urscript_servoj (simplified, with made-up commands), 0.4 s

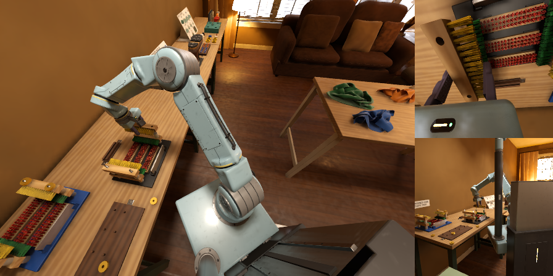R joints -5 43 41 89 -55 83 -21, 523 249 948, -12 -15 -98, -78 63 -1, 56. Torso joints 488. Camera 4 150 1466, 52 -28 -81, -47 -88 0
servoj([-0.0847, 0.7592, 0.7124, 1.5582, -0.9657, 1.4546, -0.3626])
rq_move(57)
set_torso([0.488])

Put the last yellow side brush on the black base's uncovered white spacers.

servoj([-0.0918, 0.7959, 0.6963, 1.5863, -0.9694, 1.3841, -0.3125])
rq_move(89)
